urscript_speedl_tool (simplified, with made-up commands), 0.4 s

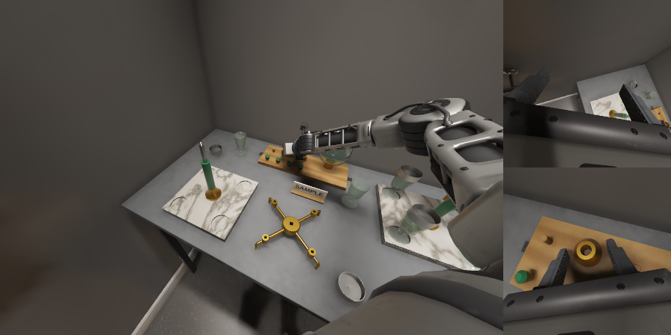R 178 470 607, -6 71 70, 100 0 8, 60. L -369 -35 242, -43 71 56, 79 0 61, 110. Base. Head -20 43. Camera 511, 0 68 73, 100 0 0

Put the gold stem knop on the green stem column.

right: speedl(in_tool([0.000, 0.000, 0.008, 0.00, 0.00, 0.00]), a=5)
right: rq_move(117)
left: speedl(in_tool([0.000, 0.000, 0.000, 0.00, 0.00, 0.00]), a=5)
left: rq_move(0)
set_base([0.000, 0.000, 0.000])
set_head([0.00, 0.00])
